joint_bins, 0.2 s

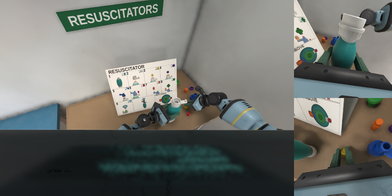R joints 36 43 -47 79 72 -46 143, 505 -276 49, 38 44 -82, 77 -64 1, 15. L joints 18 -2 -42 79 -105 23 -71, 418 -158 125, 45 -88 -17, -89 -46 0, 63. Torso joints 519. Base. Camera 82 0 694, 59 0 -81, 0 -100 0

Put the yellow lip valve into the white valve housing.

131 138 126 148 123 124 111 31 128 128 128 128 128 128 128 138 128 128 128 128
